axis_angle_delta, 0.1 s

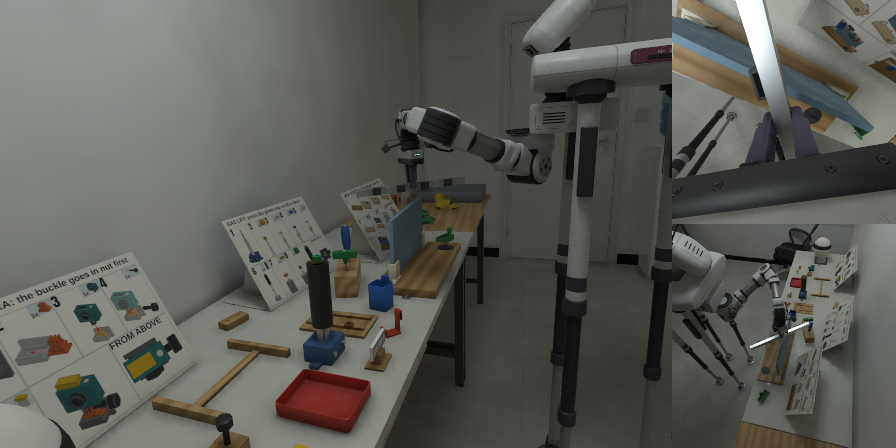R 610 -69 296, -1 0 -100, 62 -79 0, 19. Base. Camera 259 1381 517, 40 -89 -23, -92 -39 -7

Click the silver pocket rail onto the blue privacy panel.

position: -0.3 0.8 -0.6; rotation: 0.00 0.00 1.00 15.5; gripper: 0.0
